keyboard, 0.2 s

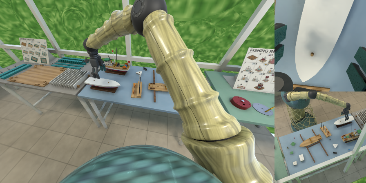R -315 446 661, 0 100 0, 19 0 98, 106. Base. Camera 1408, 0 71 71, 100 0 0

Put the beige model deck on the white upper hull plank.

> d36 r29 z6
